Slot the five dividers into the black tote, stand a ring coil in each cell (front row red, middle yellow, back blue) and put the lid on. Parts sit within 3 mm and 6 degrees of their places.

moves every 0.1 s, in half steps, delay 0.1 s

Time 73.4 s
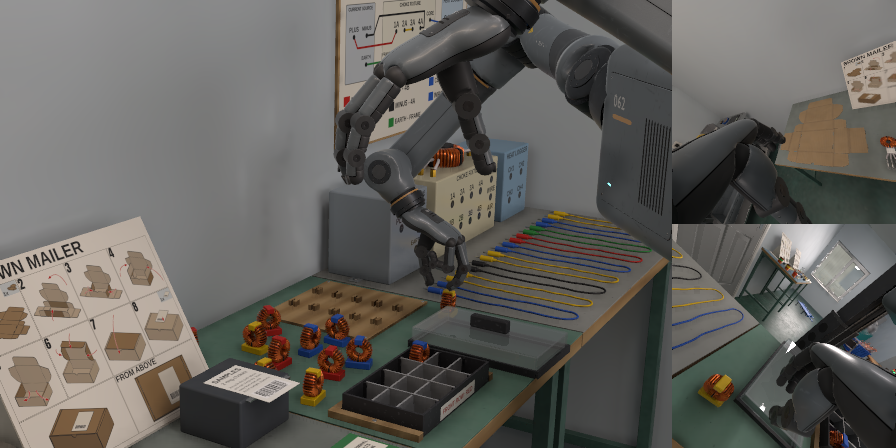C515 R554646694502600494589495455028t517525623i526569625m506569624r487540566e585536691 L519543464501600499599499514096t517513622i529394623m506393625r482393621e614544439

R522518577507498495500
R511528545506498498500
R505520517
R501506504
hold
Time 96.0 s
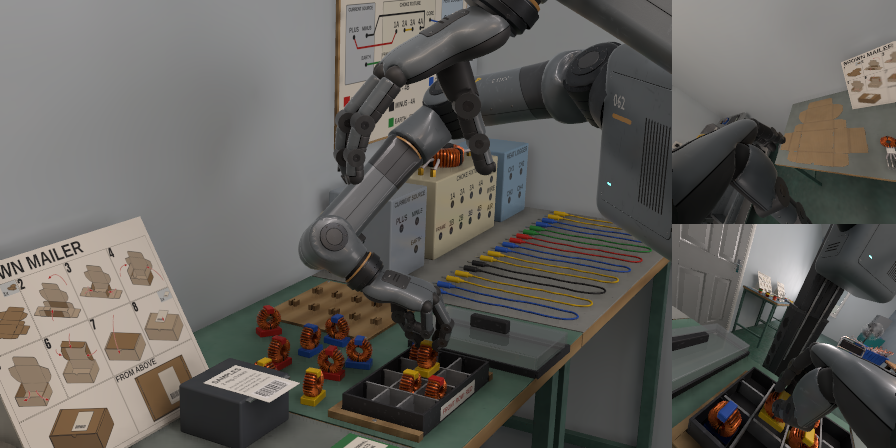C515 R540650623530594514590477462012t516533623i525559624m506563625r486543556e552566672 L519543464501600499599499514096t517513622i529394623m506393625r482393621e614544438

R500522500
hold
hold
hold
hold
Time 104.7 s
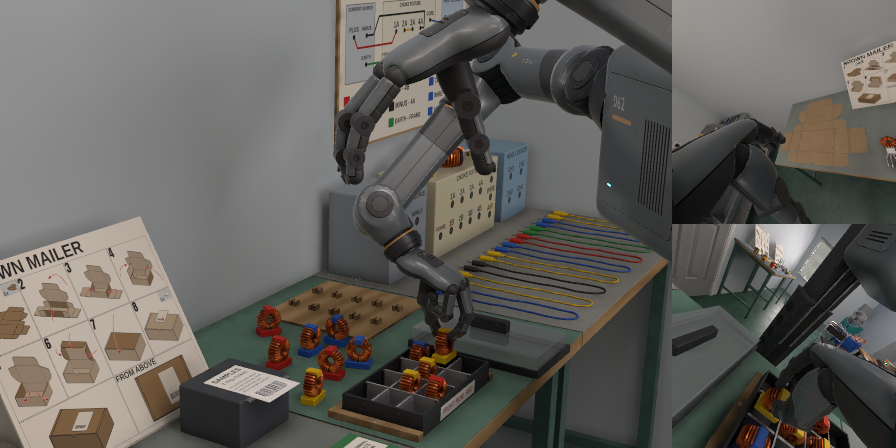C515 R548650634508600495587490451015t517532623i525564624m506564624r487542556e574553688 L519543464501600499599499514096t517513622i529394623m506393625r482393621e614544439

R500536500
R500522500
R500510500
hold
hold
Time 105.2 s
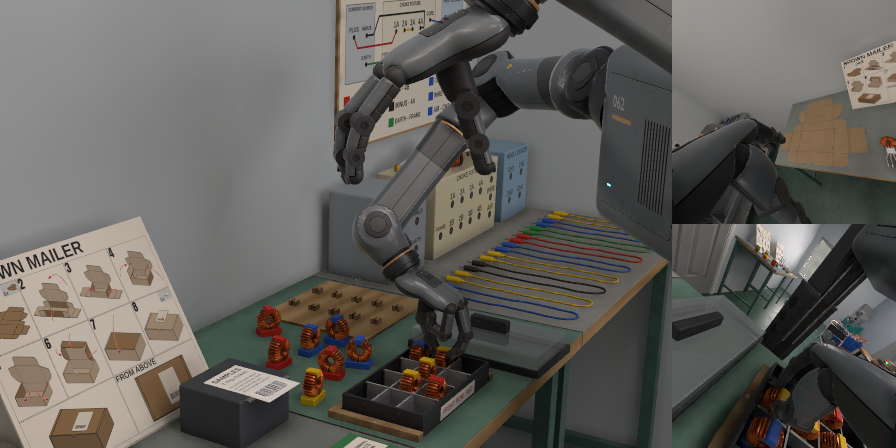C515 R548656634508600495587490451015t517532623i525564624m506564624r487542556e573557687 L519543464501600499599499514096t517513622i529394623m506393625r482393621e614544439

Rt502512496i499494498m500493497
R500502500t500501500i500499500m500499500
Rt500499500i500501500m500501500
R501500502t500499500i500502500m500502500
R501496502t500499500i500502500m500502500
R500494500t500498500i500503500m500503500
R500492500t500496500i500503500m500503500
R500486500i500501500r500500501
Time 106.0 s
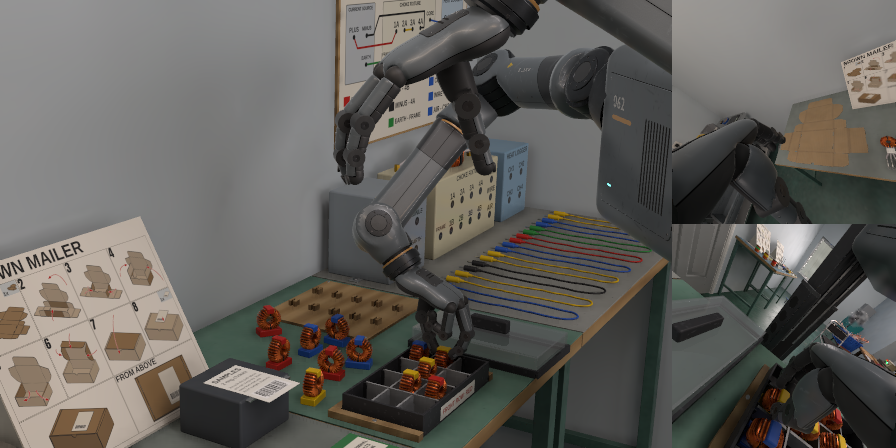C515 R548655634508600495587490451022t517529623i525567624m506567625r487542556e573556688 L519543464501600499599499514096t517513622i529394623m506393625r482393621e614544439

R500464500t500497500i500501500r500499505
R496446500500504500500r500498506
R476452499500520500500r500498507
R457470500500538500500r500499505
R442488501502552499500r500500504
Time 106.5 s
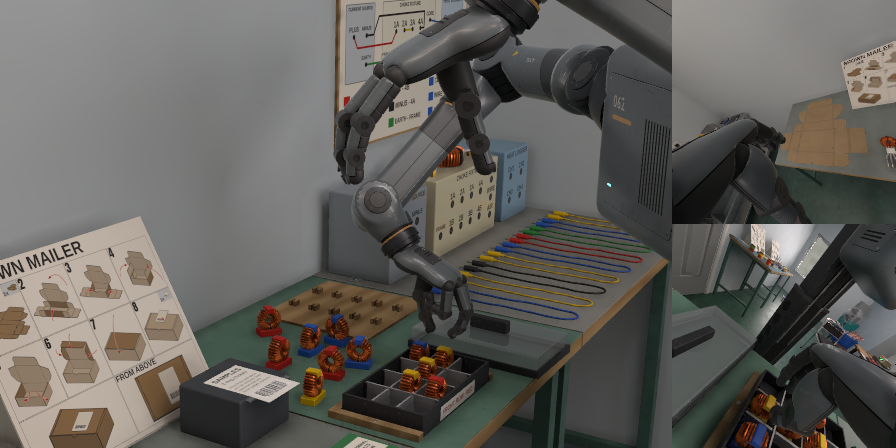C515 R545645634507600494581491442027t516525623i525569624m506569625r487540563e576549689 L519543464501600499599499514096t517513622i529394623m506393625r482393621e614544439

R434500501503558501500
R434506501501558502500
R434506501501560502500r500500501
R434504501501560502500
R434504501501560502500
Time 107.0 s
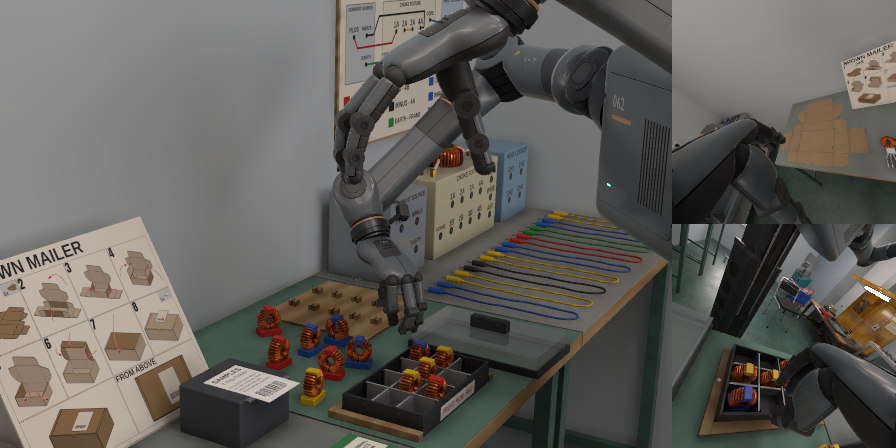C515 R527645634504600493539492408027t516525623i525569624m506569625r487540566e576551689 L519543464501600499599499514096t517513622i529394623m506393625r482393621e614544439

R434506501503560503500
R434506501503560503500e496500500
R435504500501558502500e497500499
R437506499501554502500e495504498
R454520499501542504500
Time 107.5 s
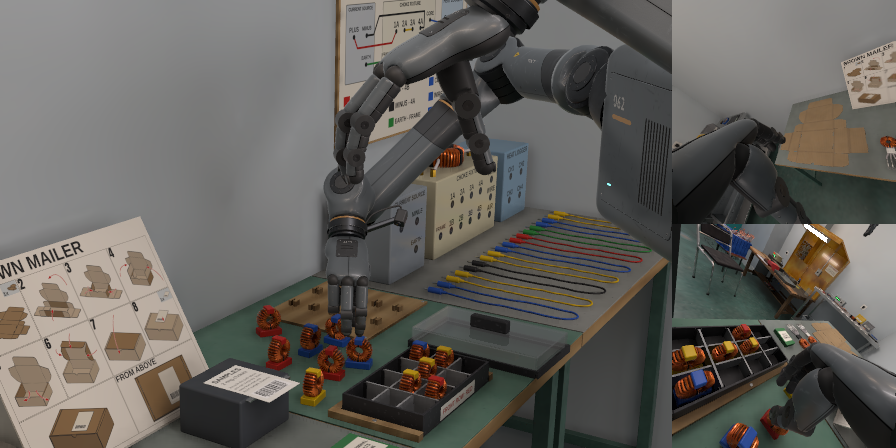C515 R509646634500600494484494401027t516525623i525569624m506569625r487540567e575552689 L519543464501600499599499514096t517513622i529394623m506393625r482393621e614544439

R473530498501526504500
R489522500501512502500
hold
hold
R502500499
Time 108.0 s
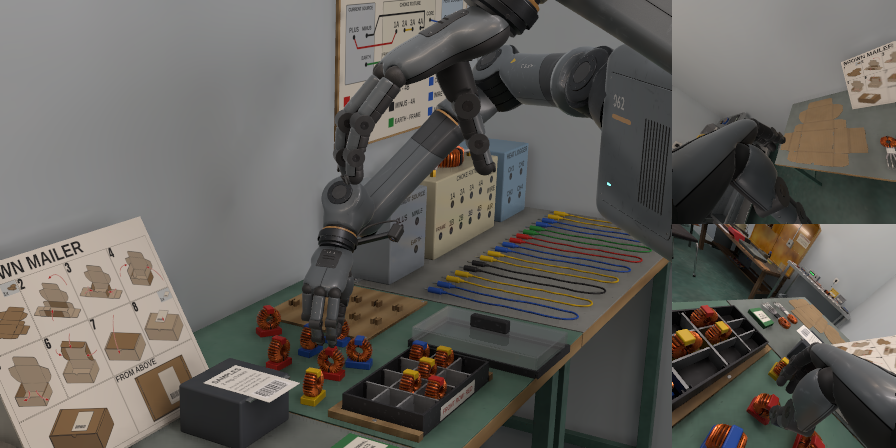C515 R503651634498600495468495406027t516525623i525569624m506569625r487540567e574554688 L519543464501600499599499514096t517513622i529394623m506393625r482393621e614544438

hold
hold
R502520499t500504500i500496500m500495500
R504536499
R504532499t500504500m500495500
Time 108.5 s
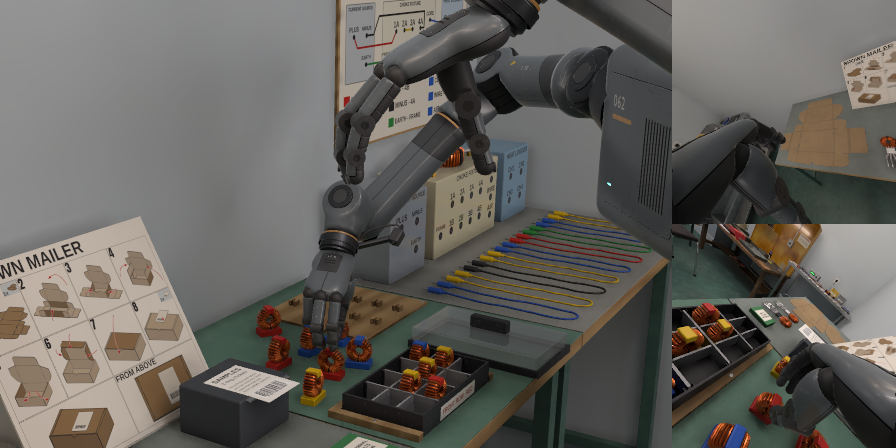C515 R504655634498600495468495405022t516528623i525566624m506565625r487540567e574557688 L519543464501600499599499514096t517513622i529394623m506393625r482393621e614544438

R500518500t500504500i500496500m500495500
R500508500t500498500i500496500m500495500
Ri500496500m500500499
Rt501505499i500499500m500497499
Rt502517496i500496499m500494498r500500498
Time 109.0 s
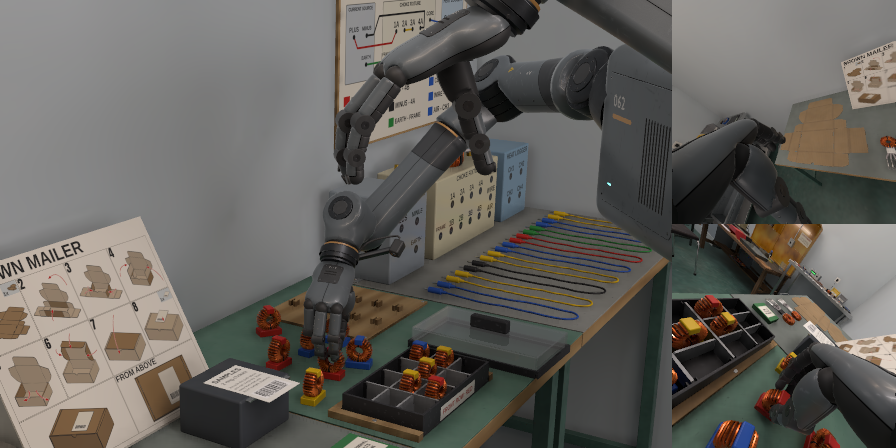C515 R504657634498600495468495405019t516527623i525562625m506562624r487540567e574559688 L519543464501600499599499514096t517513622i529394623m506393625r482393621e614544439

Rt503526492i499492497m500489496r500500497
Rt503526491i499489496m500487494
Rt502525491i499487496m500486494r500500497
R500498500r500500497
R500480500m500486494
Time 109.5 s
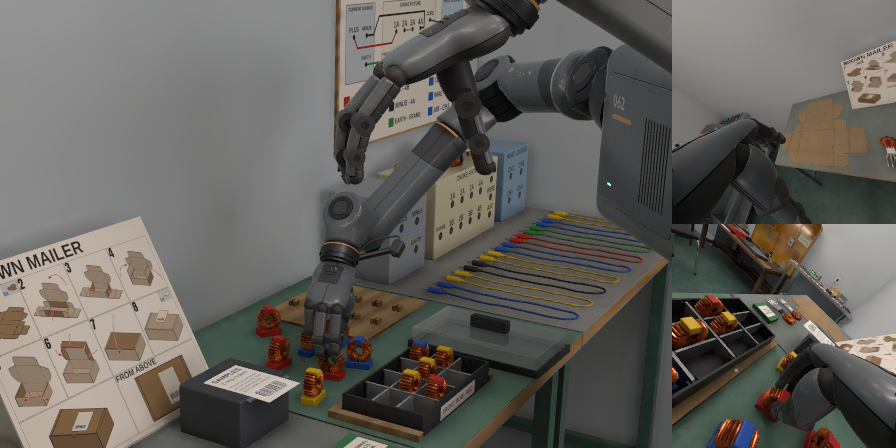C515 R504657634498600495468495405015t516530623i525562625m506562625r487540562e574559688 L519543464501600499599499514096t517513622i529394623m506393625r482393621e614544438

R502456499t503525491r500500497
R506426498500496500500
R516410496499488498500
R541432495499470498500r500501498
R566470493500452500500
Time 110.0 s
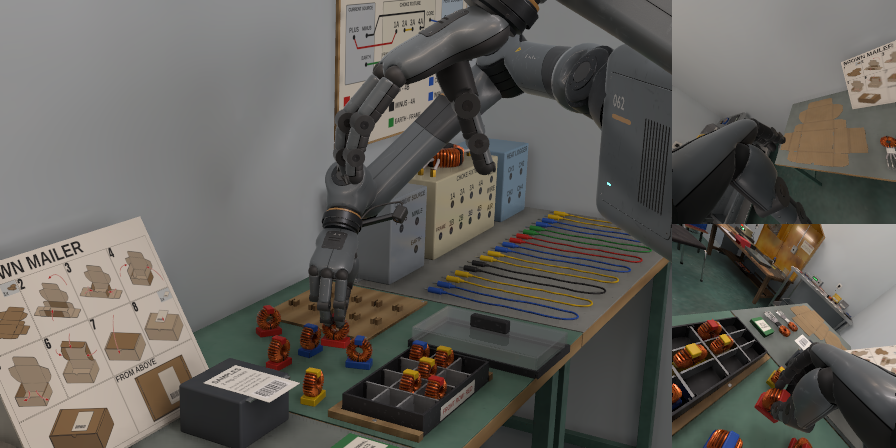C515 R508640633499600495479495402015t516530623i525562625m506562625r487540559e578546690 L519543464501600499599499514096t517513622i529394623m506393625r482393621e614544439

R576492491500444500500
R577500493499442498500r500501498
R577502493501440497500
R579500492501440497500
R578500491499442498500
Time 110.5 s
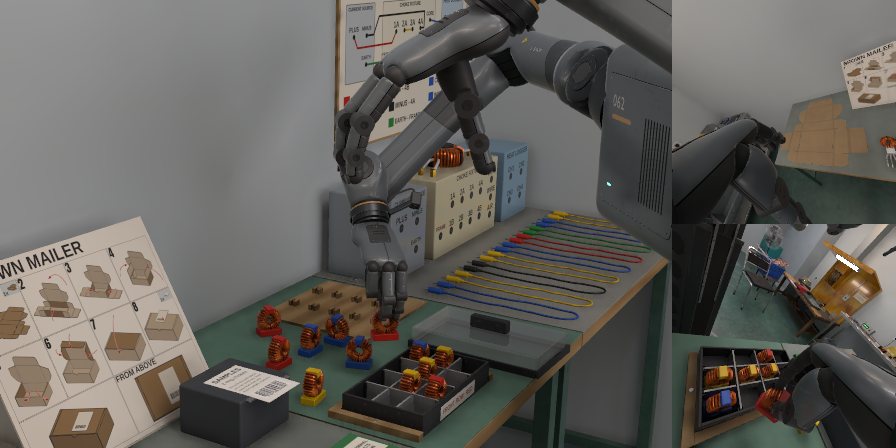C515 R529639631501600495533495406015t516530623i525562625m506562625r487542557e580543690 L519543464501600499599499514096t517513622i529394623m506393625r482393621e614544438

R578502491499442498500
R578502491501442497500
R578502491501442497500
R578506491502442499500
R572512493500446500500
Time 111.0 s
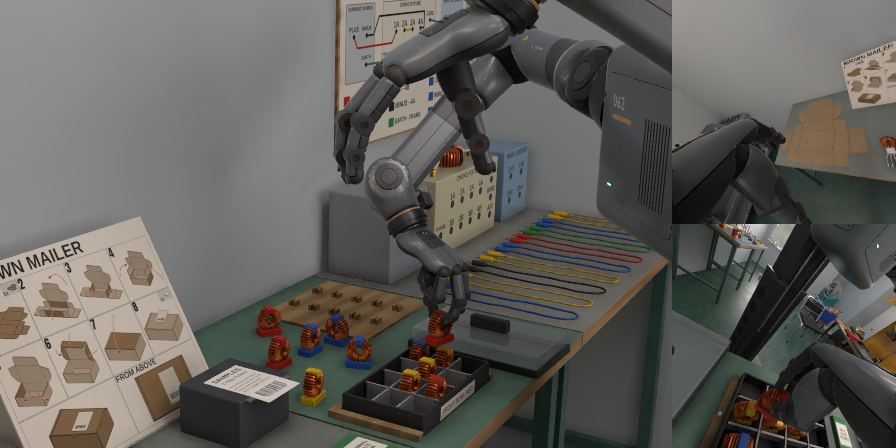C515 R551639629503600497577496436015t516530623i525562625m506562625r487542557e580543690 L519543464501600499599499514096t517513622i529394623m506393625r482393621e614544438

R549526493499464498500
R525540497501482497500
R509530501
hold
hold
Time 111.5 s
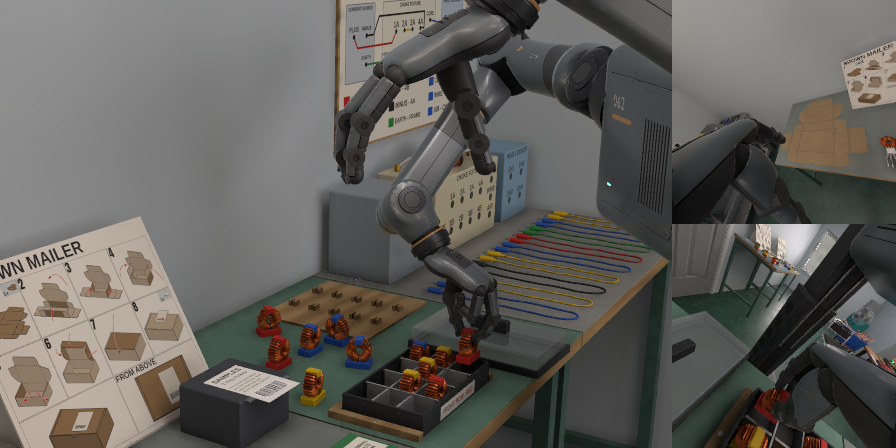C515 R558646629504600498587495451015t516530623i525562625m506562625r487542557e578548690 L519543464501600499599499514096t517513622i529394623m506393625r482393621e614544439

hold
hold
hold
R499510498496500501500
R499524496494498502500
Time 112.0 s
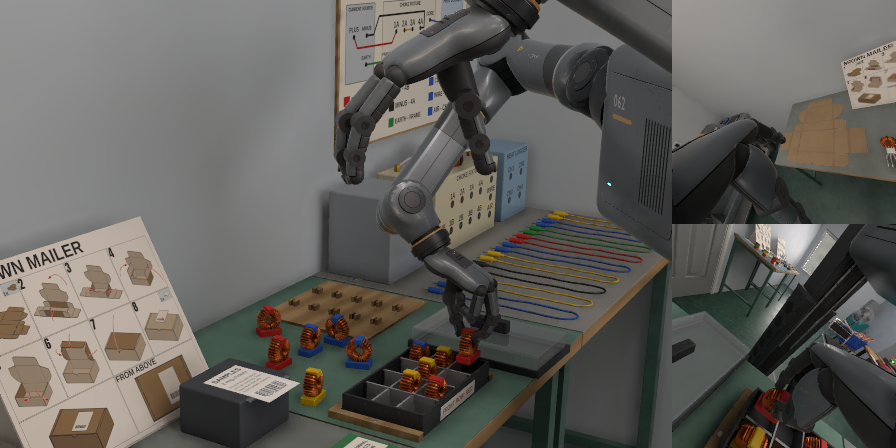C515 R558647629504600497587495451015t516530623i525562625m506562625r487542557e578548690 L519543464501600499599499514096t517513622i529394623m506393625r482393621e614544439

R501538497
R500546500
R500536500
R500520500
R500508500
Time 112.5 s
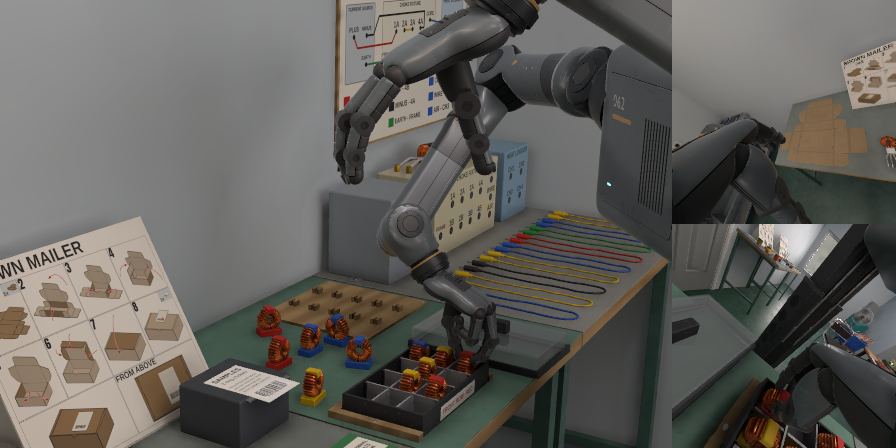C515 R558656628504600495587494452015t516530623i525562625m506562625r487542557e576555689 L519543464501600499599499514096t517513622i529394623m506393625r482393621e614544438

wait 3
Rt502519494i499491497m500489495r500501500
Rt501507498i500497499m500496498
Rt500499500i500501500m500501500r500499500
R501500502t500499500r500499500
R501498502t500499500i500502500m500502500
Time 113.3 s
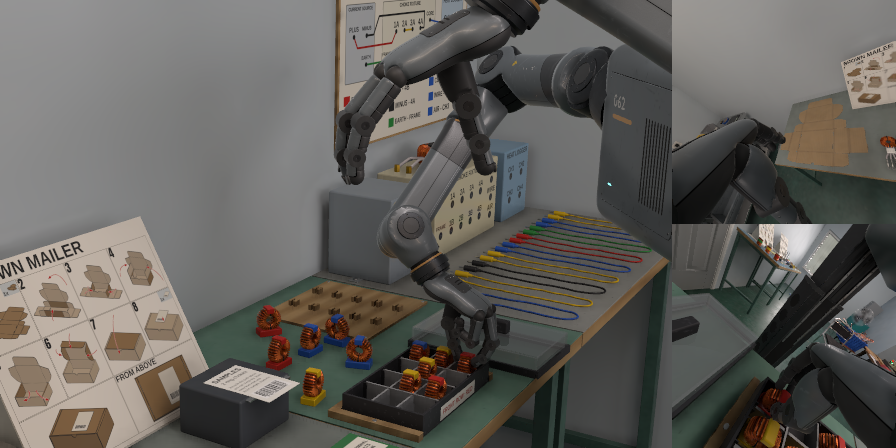C515 R558656628504600495587495452019t516528624i525563625m506563625r487542557e576555689 L519543464501600499599499514096t517513622i529394623m506393625r482393621e614544438

R500494500t500498500i500502500m500502500
R500492500t500495500i501506500m500507500r500500502
R500486500m500506500r500499505
R500464500t501498500m500504500r500500506
R496446501500498500500i500501500r500499506
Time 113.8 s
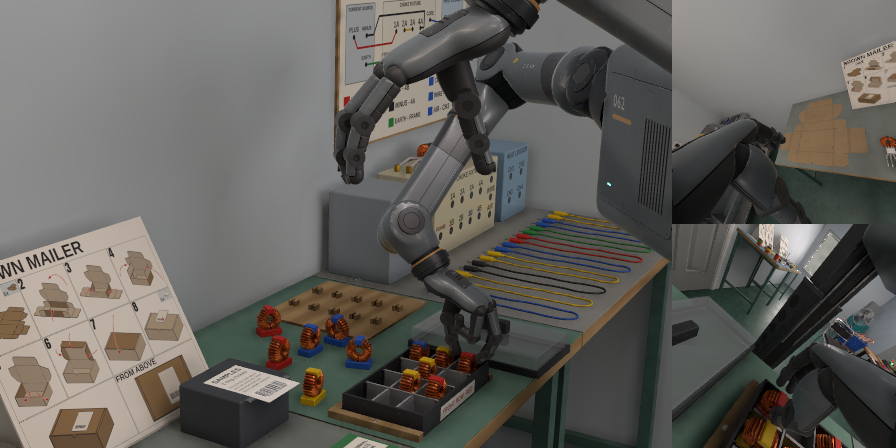C515 R558651628503600495587495452029t516524624i526569625m506570625r487541561e577552689 L519543464501600499599499514096t517513622i529394623m506393625r482393621e614544439

R477452518499482498500r500499505
R456470535501462497500r500499504
R439488548501450497500
R433500553501446497500e453522480
R433504554504444499500
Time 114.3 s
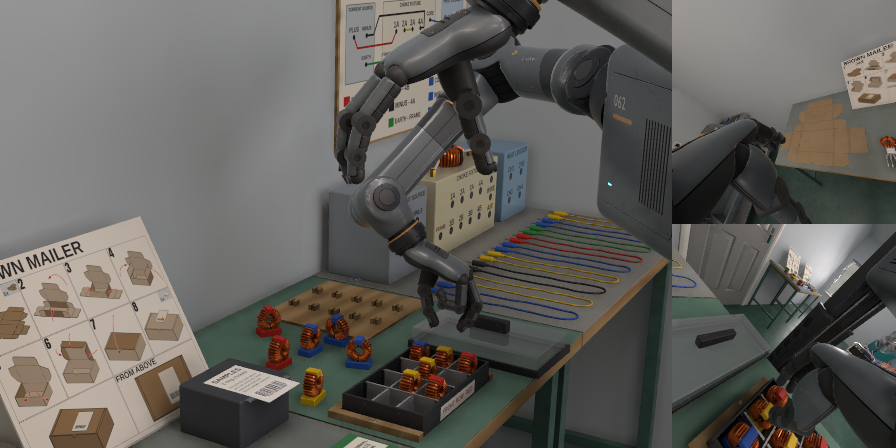C515 R546644638506600497599494484029t517524624i526569625m506570625r487540566e571552687 L519543464501600499599499514096t517513622i529394623m506393625r482393621e614544438

R433504554504442499500
R435506554504442499500
R433506554504442499500
R433504554504442499500
R433504553502442499500
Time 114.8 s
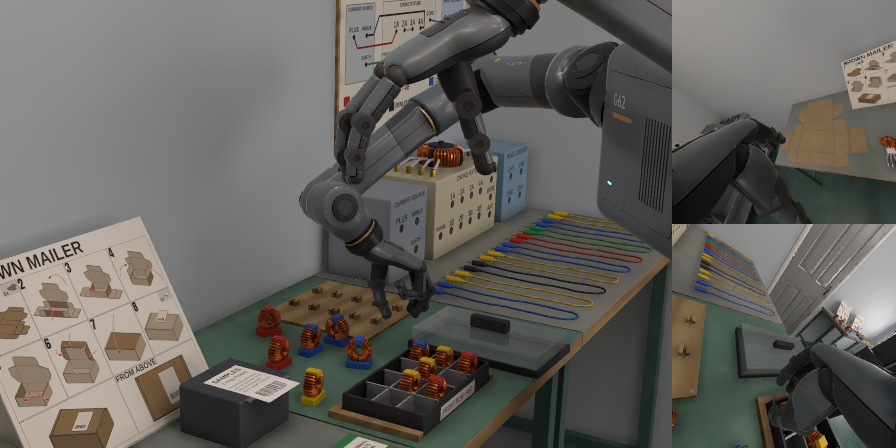C515 R527646653508600502592492537029t517524624i526569625m506570625r487540566e561556681 L519543464501600499599499514096t517513622i529394623m506393625r482393621e614544438

R433506554502442499500
R433506554504442500500
R433504554504442500500
R439506552502446499500
R456520537502460499500
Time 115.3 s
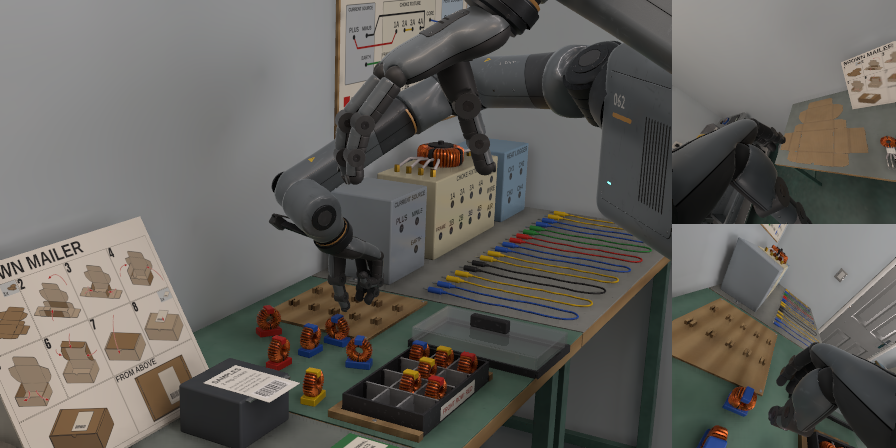C515 R509647668506600507561491579029t517524624i526569625m506570625r487540566e556555678 L519543464501600499599499514096t517513622i529394623m506393625r482393621e614544438

R474532521503476501500
R487524510
R497508503
hold
hold
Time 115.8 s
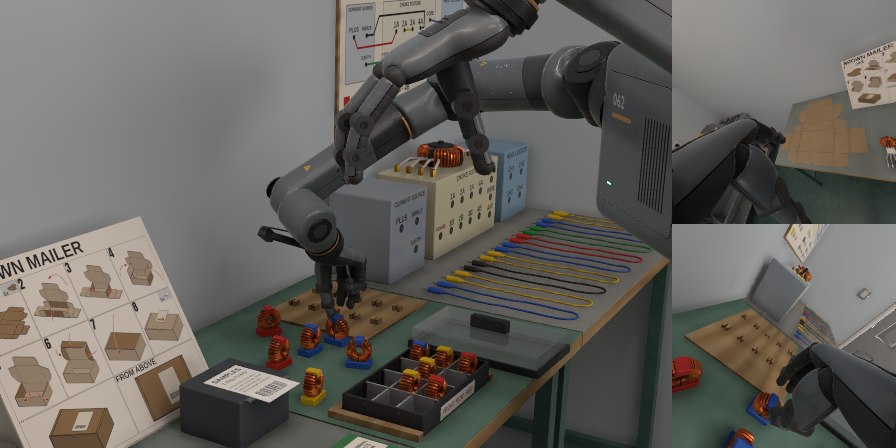C515 R505651670505600508552490585029t517524624i526569625m506570625r487540566e554557677 L519543464501600499599499514096t517513622i529394623m506393625r482393621e614544438

hold
hold
R497518503t500505500i499494500m500494500
R493534505
R495530504t500505500i499494500m500494500
R498518501500498500500t500504500i499494500m500494500
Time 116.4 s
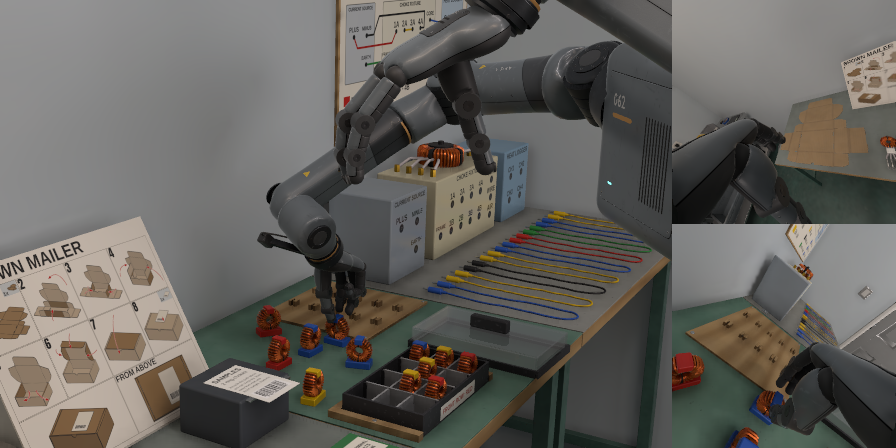C515 R505656671505600508552490585020t517528624i525564625m506565625r487540566e553560675 L519543464501600499599499514096t517513622i529394623m506393625r482393621e614544438

Rt500499500i500499500m500497500
Rt501509498i500495498m500496498r500500499
Rt502519494i499491497m500492496r500500497
Rt503527490i499487495m500489494
Rt502525491r500500497
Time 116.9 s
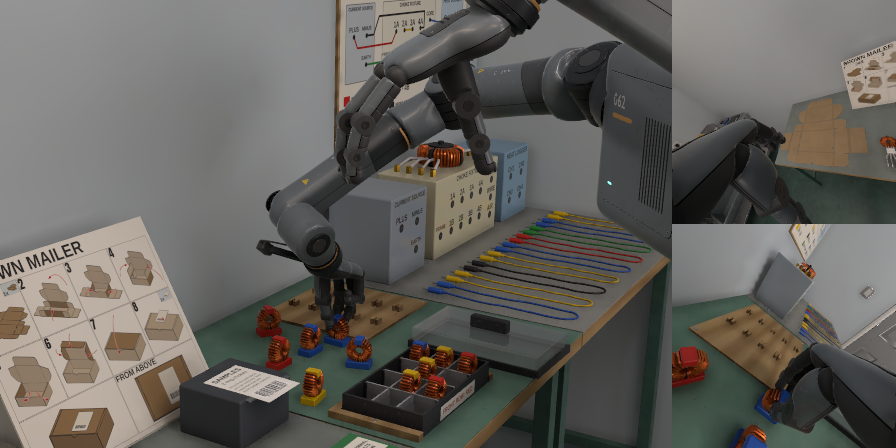C515 R505658671505600508552490585016t517530623i525562625m506562625r487540565e553560675 L519543464501600499599499514096t517513622i529394623m506393625r482393621e614544438

Rt502525491i499486496m500488495r500500497
Rm500488495
R500496500t503525491r500500497
R500476500
R502452499i499487495r500500497
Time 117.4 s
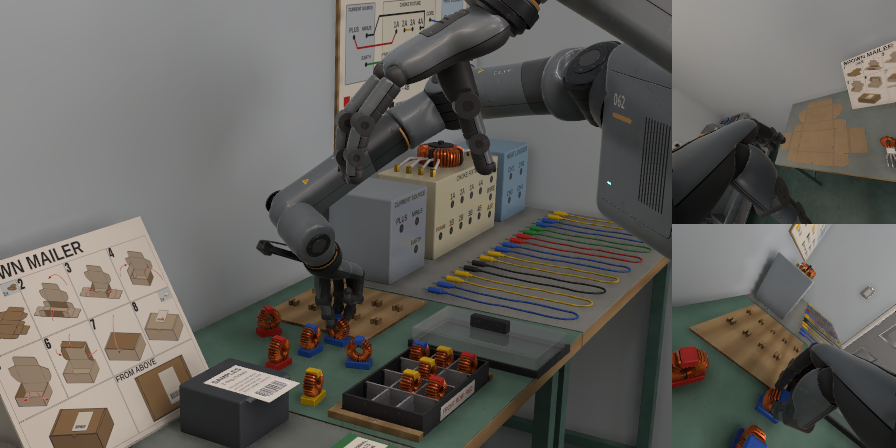C515 R505657671505600508551490585015t516530623i525561625m506562625r487540560e553559675 L519543464501600499599499514096t517513622i529394623m506393625r482393621e614544438

R505422491500490500500
R513406478500478500500
R522436459500462500500r500501499
R530478445500446500500
R533498437499438498500
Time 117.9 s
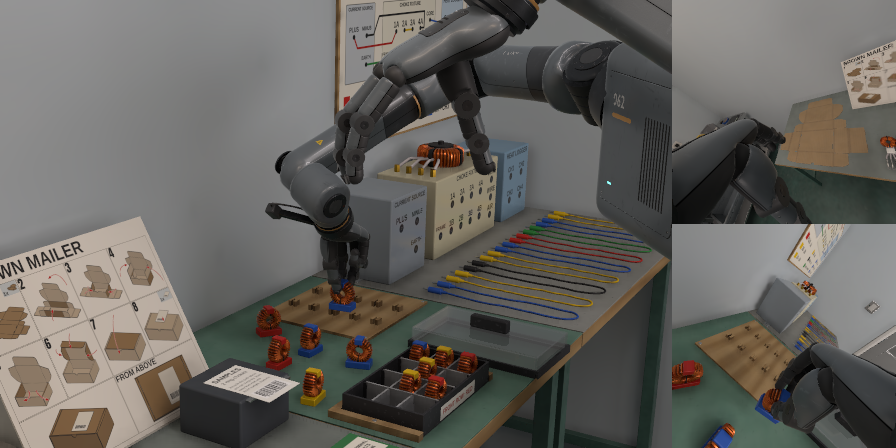C515 R508639665503600509531490595015t516530623i525561625m506562625r487541558e559548681 L519543464501600499599499514096t517513622i529394623m506393625r482393621e614544438

R533500437499436498500r500501499
R536502438499438498500
R536500438499438498500
R536500438500438500500
R536500438500438500500
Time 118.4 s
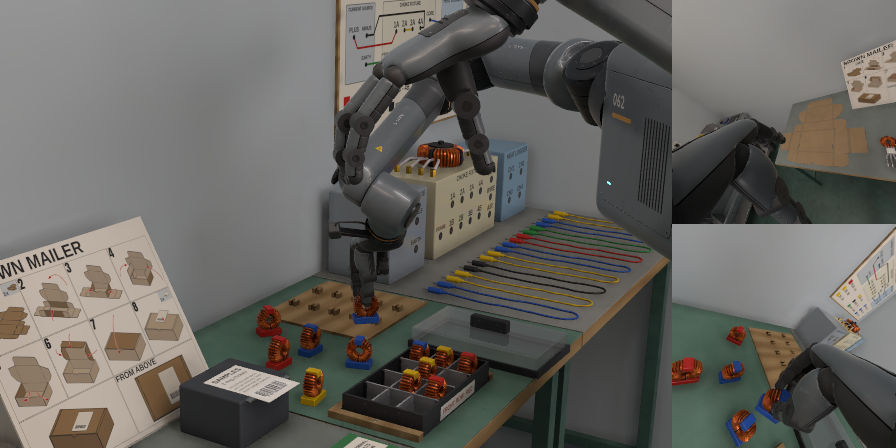C515 R518639648498600509471491595015t516530623i525561625m506562625r487542557e563545683 L519543464501600499599499514096t517513622i529394623m506393625r482393621e614544438

R536500438499438498500
R534500439497438499500
R534502439498438501500
R534506444500442500500
R524522458500458500500e495508498
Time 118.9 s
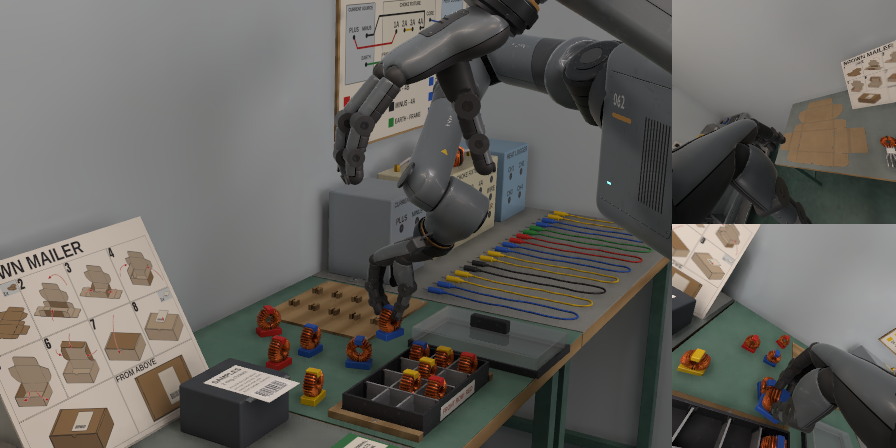C515 R527640631494600505423492563015t516530623i525561625m506562625r487542557e565544684 L519543464501600499599499514096t517513622i529394623m506393625r482393621e614544438

R514538475498474501500e484518491
R504528490t505526490r500501500e490516496
R502510499499498498500
hold
hold
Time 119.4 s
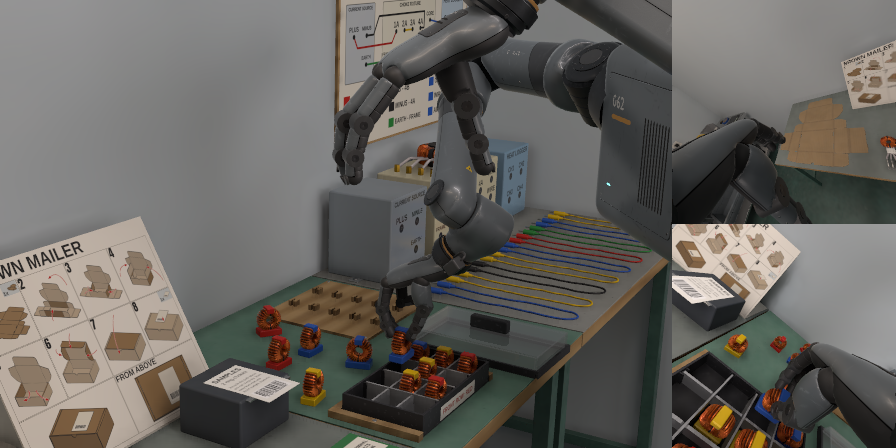C515 R530646626494600504413493549015t517530623i525562625m506562625r486543557e563546683 L519543464501600499599499514096t517513622i529394623m506393625r482393621e614544439

R500498500
hold
R501504502499500503500
R504516505
R504530505498500501500
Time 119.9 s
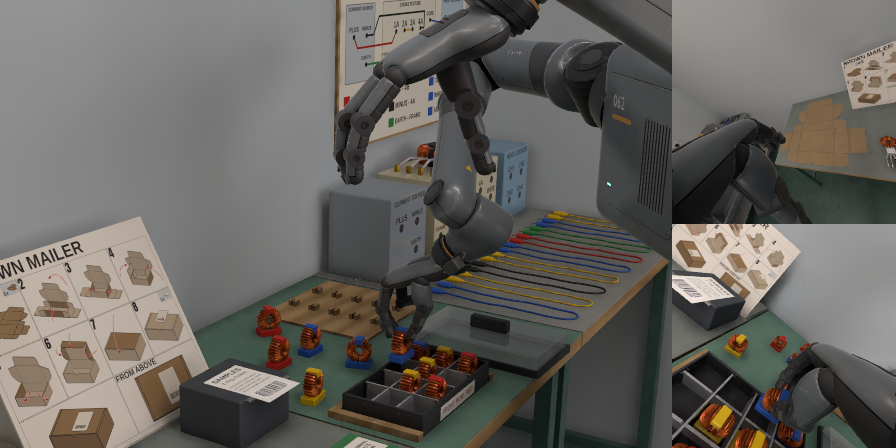C515 R530646626493600503413492549015t517530623i525562625m506562625r486543557e564547684 L519543464501600499599499514096t517513622i529394623m506393625r482393621e614544438

R502544499e470516484
R500542500t503525491i499486495e447502465
R498528501e454492471
R498514501e476496482
Re491498493
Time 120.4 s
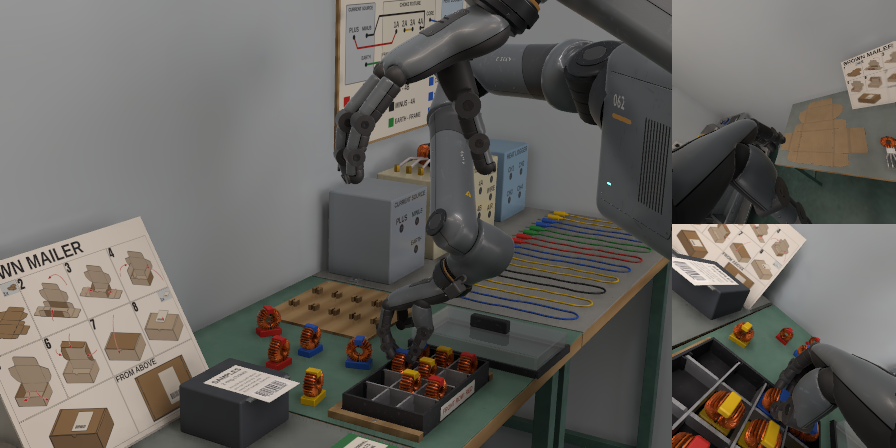C515 R530656626493600502413492549015t517530623i525562625m506562625r486543557e555549678 L519543464501600499599499514096t517513622i529394623m506393625r482393621e614544439

hold
hold
hold
R499502498t501513497i499493498m500494498
Rt501500500i500499500m500499500
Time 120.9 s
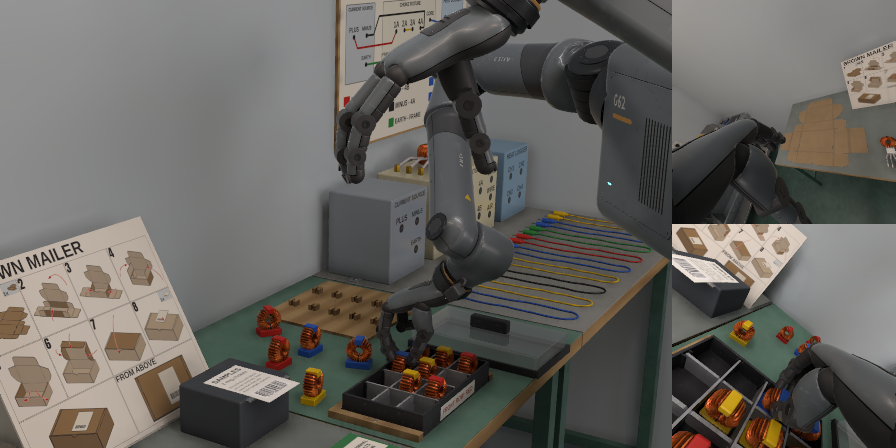C515 R531656627493600502413492549015t517530623i525562625m506562625r486543557e554549677 L519543464501600499599499514096t517513622i529394623m506393625r482393621e614544438

R500502500t500499500i500501500m500501500
Rt500499500i500502500m500502500
R500498500t500499500i500502500m500502500
R500494500t500498500i500503500m500503500
R500490500t500495500i501506500m500505500r500499504
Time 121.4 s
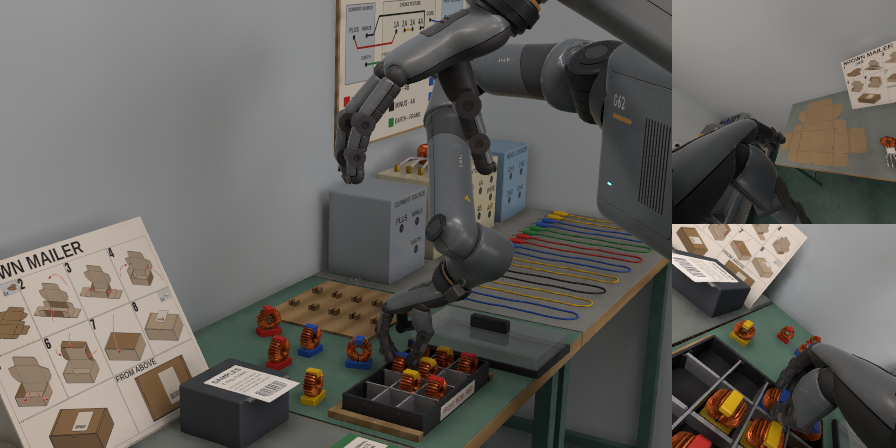C515 R531656626493600502413492549020t517528624i525564625m506564625r486543557e554548677 L519543464501600499599499514096t517513622i529394623m506393625r482393621e614544439

R500484500t500494500r500498506
R500464500t500496500i500503500r500498507
R497446503t499500500r500499505
R472452528500508500500t500502500r500499504
R444470554500516500500
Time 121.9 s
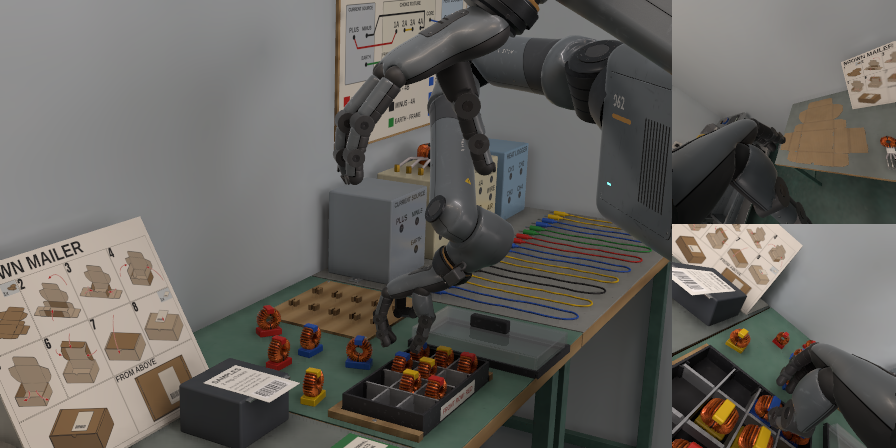C515 R530647627493600503414492550030t517523624i526569625m506569625r487540564e560541681 L519543464501600499599499514096t517513622i529394623m506393625r482393621e614544438

R425486573499522498500r500500502
R418498582499524498500
R415504583497526499500e504488500
R415504583498526501500e494492496
R416502581500524500500
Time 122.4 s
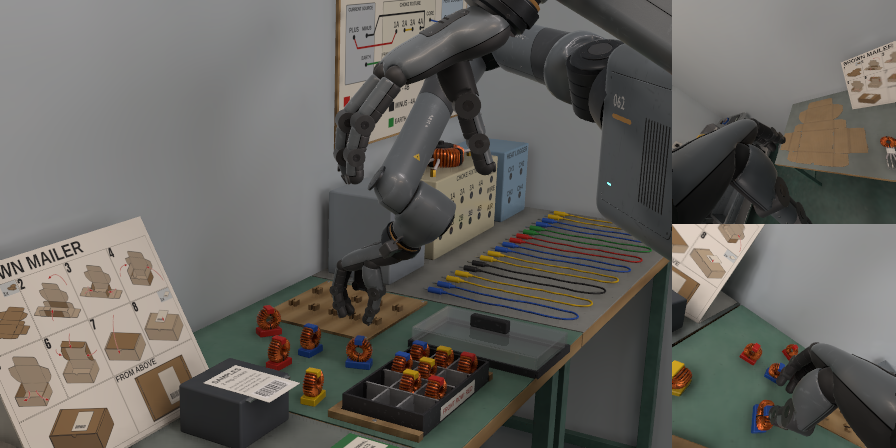C515 R508645648494600503427494568028t517525624i526569625m506569625r487540567e564536683 L519543464501600499599499514096t517513622i529394623m506393625r482393621e614544438

R418502582499524498500
R417502583499524498500
R417504583500524500500
R418506582500524500500
R422506576500524500500
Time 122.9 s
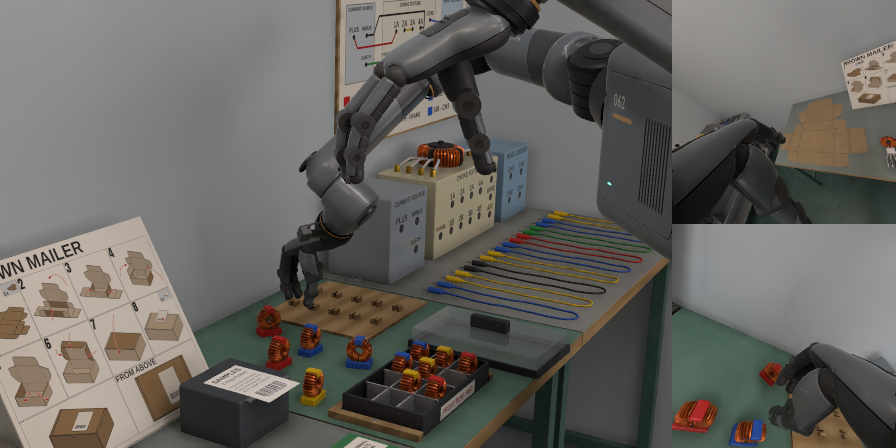C515 R485647671497600504444495583028t517525624i526569625m506569625r487540567e557540679 L519543464501600499599500514096t517513622i529394623m506393625r482393621e614544438

R445518552501516502500
R472530528501508502500
R490522513
hold
hold
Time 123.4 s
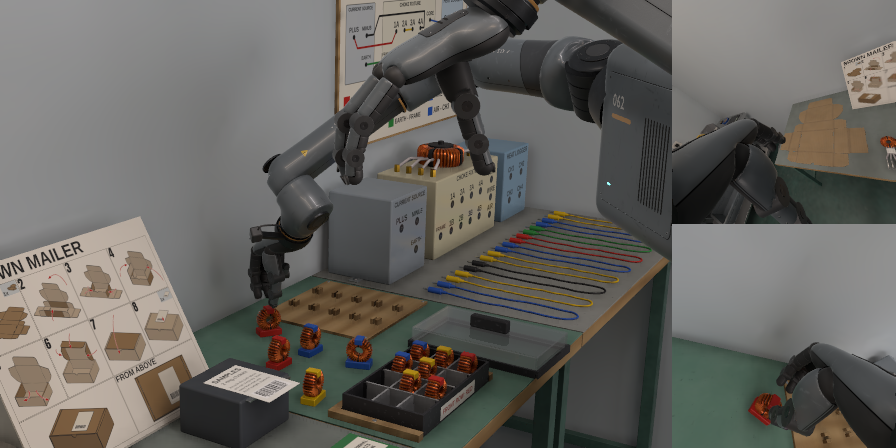C515 R474652681498600504453495588028t517525624i526569625m506569625r487540567e552546675 L519543464501600499599499514096t517513622i529394623m506393625r482393621e614544438

hold
hold
hold
R498518501502502499500t500505500i499493500m500494500
R496534501
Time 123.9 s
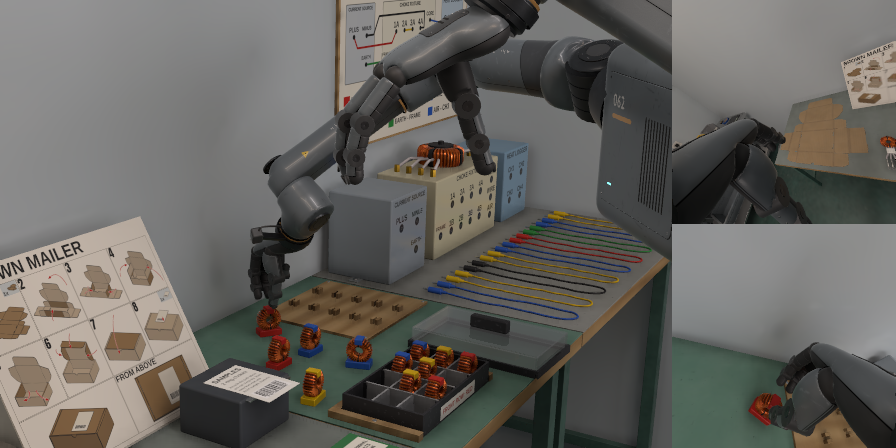C515 R474653681497600505454495588027t517525624i525568625m506568625r487540567e551547675 L519543464501600499599499514096t517513622i529394623m506393625r482393621e614544438

R498532501500502500500t500505500i499493499m500494499
R501520502t500504500i499493499m500494499
Rt500500499i500498500m500494500
Rt500505498i500497499m500498499
Rt501516495i499493497m500495497r500500498
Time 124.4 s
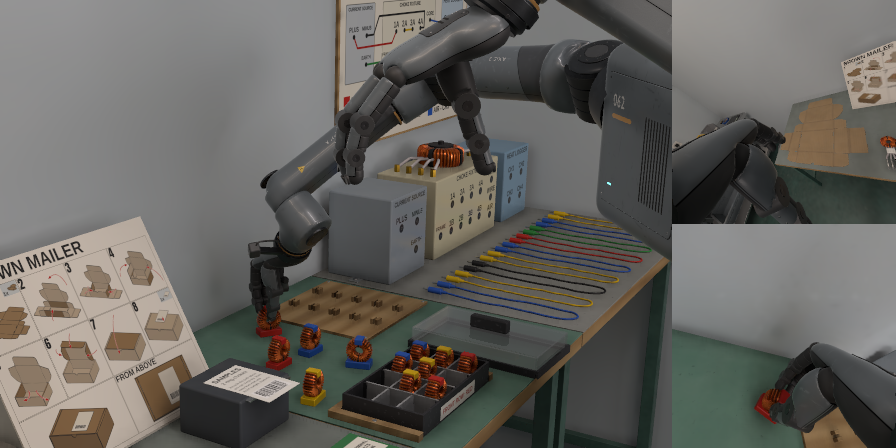C515 R474658681497600505454495589018t517527624i525562625m506561625r487540567e549550673 L519543464501600499599499514096t517513622i529394623m506393625r482393621e614544438

R500502500t503526492i499489496m500491495r500500497
Rt503527491i499488496m500489495
Rr500500497
Ri499487495r500500497
R500496500
R500478500r500500497
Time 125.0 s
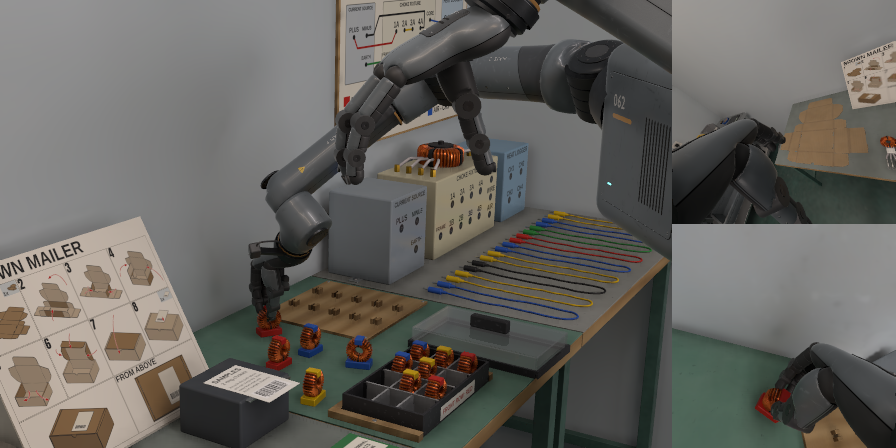C515 R474658681497600505454495589015t516530623i525561624m506562624r487540562e549550673 L519543464501600499599499514096t517513622i529394623m506393625r482393621e614544438

R501452497
R507420486500498500500
R521404470500494500500t504525491i499488496r500501497e533438524
R541432436499488498500
R563474404499482498500
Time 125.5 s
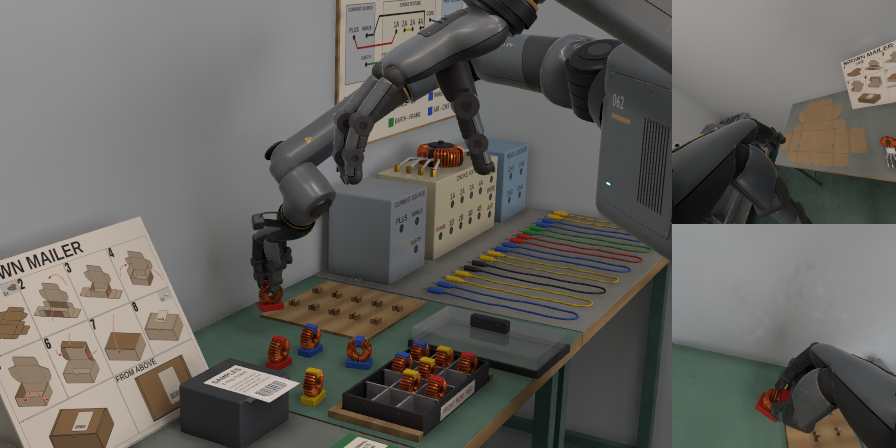C515 R477640676497600505452494587015t516530623i525561624m506562624r487541558e557538678 L519543464501600499599499514096t517513622i529394623m506393625r482393621e614544439

R571496390499480498500
R572502388499480498500r500501499
R572502390500480500500
R574502389500480500500
R574502389499480498500e473504481
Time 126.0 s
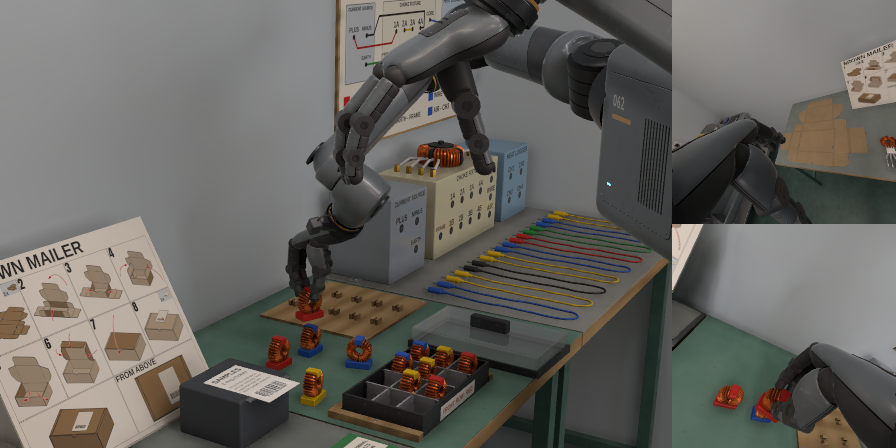C515 R497639647496600504436494576015t517530623i525561625m506562624r486542556e558536679 L519543464501600499599499514096t517513622i529394623m506393625r482393621e614544439

R572502390501480497500
R572500388501480497500
R572502388499480498500
R572502390500478500500
R572502390500478500500
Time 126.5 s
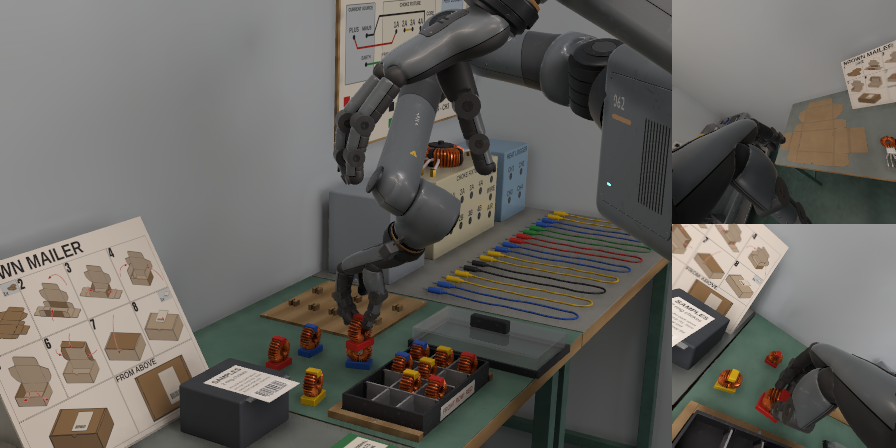C515 R517639616496600504422495562015t517530623i525561625m506562624r486542556e545541668 L519543464501600499599499514096t517513622i529394623m506393625r482393621e614544439

R572504390499480498500
R569508397499482498500
R547526430500488500500
R524542463500494500500
R508532488
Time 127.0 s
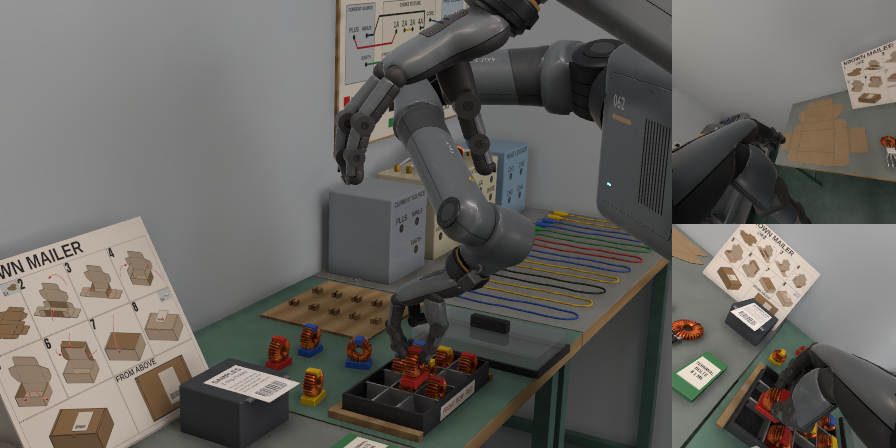C515 R534643592495600503413494550015t517530623i525561625m506562624r486542556e533554650 L519543464501600499599499514096t517513622i529394623m506393625r482393621e614544438

hold
hold
hold
R499506503498500501500
R500518504496502501500
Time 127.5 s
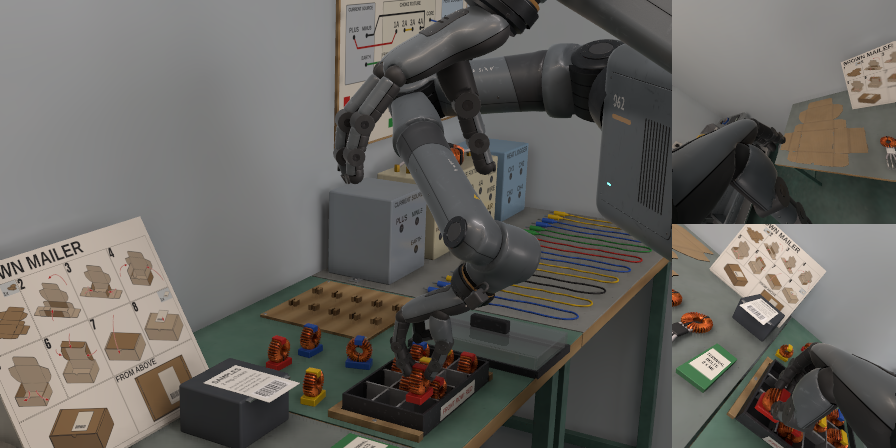C515 R534646591495600503413495549015t517530623i525561625m506562624r486542556e533556650 L519543464501600499599499514096t517513622i529394623m506393625r482393621e614544439

R500534504
R499544503
R501536502
R501522502
hold
